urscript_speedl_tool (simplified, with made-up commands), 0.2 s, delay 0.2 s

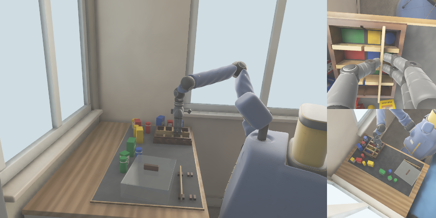R 119 591 1408, 0 100 -2, -4 -2 -100, 0, tips 0 -12 175, 15 11 178, -15 11 177. Base. Camera 672, 1 30 95, 100 -4 0

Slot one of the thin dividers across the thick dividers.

speedl(in_tool([0.000, 0.000, 0.000, 0.00, 0.00, 0.00]), a=5)
rq_move(255)
set_thumb([0.000, 0.000, 0.000])
set_index([0.000, 0.000, 0.000])
set_middle([0.000, 0.000, 0.000])
set_base([0.000, 0.000, 0.00])
